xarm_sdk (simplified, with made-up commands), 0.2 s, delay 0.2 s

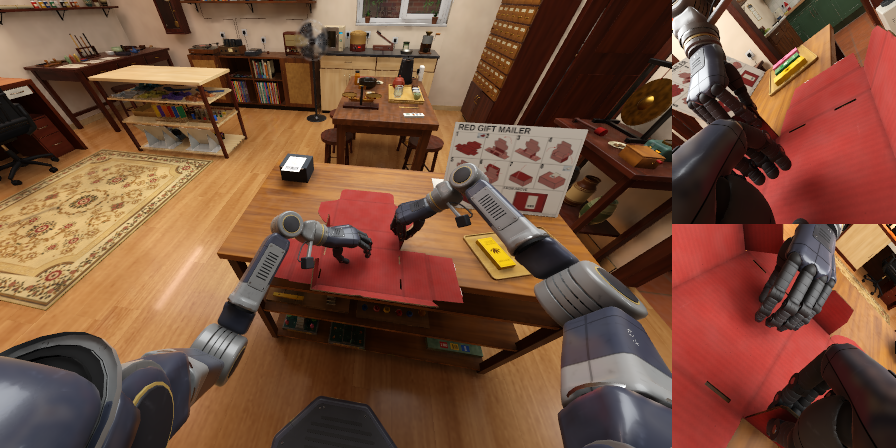R 596 -129 873, 5 1 -100, -8 100 0, 0, tips 16 40 124, 21 52 126, 4 52 123, -13 50 123, -28 50 109. L 516 10 846, 12 -35 -93, -29 89 -36, 47, tips 16 -17 122, 21 -80 125, 4 -80 125, -12 -80 122, -27 -82 109. Base. Camera 111 12 1392, 70 10 -71, 14 -99 0
right.set_servo_cartesian([596.3, -129.3, 872.7, 179.9, 3.0, -175.5])
right.set_gripper_position(0)
right.move_thumb(15.6, 39.7, 124.1)
right.move_index(21.4, 52.3, 126.0)
right.move_middle(4.0, 51.9, 123.4)
right.move_ring(-12.8, 49.9, 122.8)
right.move_little(-28.1, 49.6, 109.4)
left.set_servo_cartesian([516.3, 9.7, 846.0, -158.6, 0.2, -162.0])
left.set_gripper_position(420)
left.move_thumb(15.7, -17.1, 121.9)
left.move_index(21.0, -79.6, 125.3)
left.move_middle(4.1, -79.5, 124.8)
left.move_ring(-12.4, -80.2, 121.6)
left.move_little(-27.4, -81.9, 109.3)
base.move(0.0, 0.0, 0.0)

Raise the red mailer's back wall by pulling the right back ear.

right.set_servo_cartesian([598.3, -129.8, 869.9, 179.9, 2.9, -175.5])
right.move_thumb(21.3, 80.1, 99.6)
right.move_index(18.4, 26.3, 112.0)
right.move_middle(5.2, 43.5, 119.8)
right.move_ring(-10.7, 41.3, 118.5)
right.move_little(-27.9, 49.3, 109.4)
left.set_servo_cartesian([515.7, 7.0, 832.3, -158.1, 0.0, -162.3])
left.set_gripper_position(512)
left.move_thumb(12.7, -7.2, 123.8)
left.move_index(21.0, -79.7, 125.3)
left.move_middle(4.1, -79.7, 124.8)
left.move_ring(-12.5, -80.0, 121.6)
base.move(0.2, 0.0, 0.0)
